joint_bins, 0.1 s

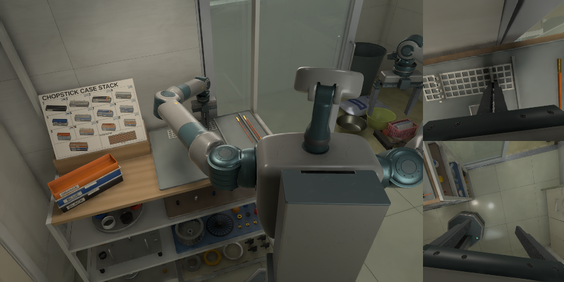R joints 133 65 -112 117 -67 98 -130, 469 -378 278, 0 0 -100, 0 -100 0, 128. L joints 93 40 -107 64 -81 77 42, 739 392 23, 0 0 -100, 32 -95 0, 5. Torso joints 652. Base. Camera -570 186 951, 78 11 -61, 8 -99 -7

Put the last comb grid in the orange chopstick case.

128 128 128 128 128 128 128 255 129 128 128 128 128 129 128 0 128 128 128 128
